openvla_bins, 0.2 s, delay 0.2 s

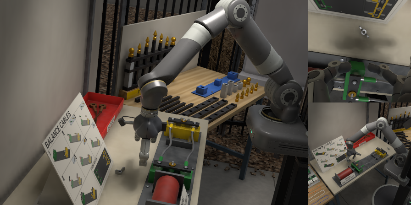R -38 200 1706, -12 91 40, 3 -40 92, 37, tips 0 -32 158, 30 124 157, 0 29 160, -30 124 157. Camera 1751, 13 -92 -38

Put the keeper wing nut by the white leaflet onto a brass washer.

109 132 132 130 124 125 63 128 128 128 128 128 128 128 128 128 128 128 128
